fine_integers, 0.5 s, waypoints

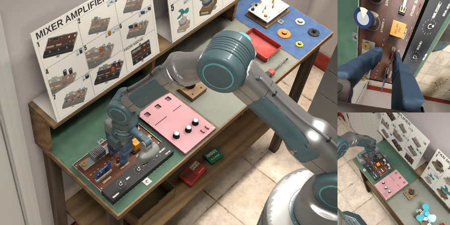R 593 159 32, 0 -1 -100, -100 6 0, 28. Base. Camera -42 876 1429, 36 -52 -77, -76 -64 8
59287,15948,3180,21518,-22806,103,2800,0,0,0

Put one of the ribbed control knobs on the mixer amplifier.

57364,10259,7122,21432,-22808,-11,2800,-17,-8,0
